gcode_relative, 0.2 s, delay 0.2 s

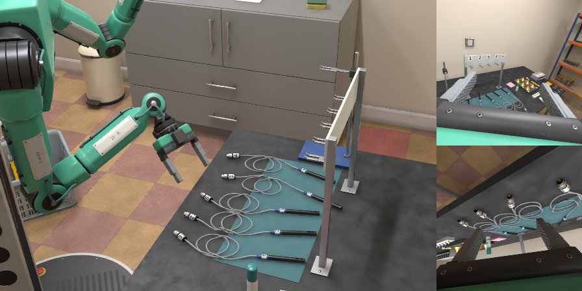R 467 -178 86, 37 -60 -71, 86 51 2, 92. L 520 133 529, 25 -97 -7, -97 -25 2, 110. Camera 272 -1490 1052, 17 81 -56, 97 -23 -4

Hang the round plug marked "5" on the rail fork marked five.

T1 G91 G1 X10.2 Y-10.4 Z-21.2 A0.2 B-0.1 C0.5 S43.7
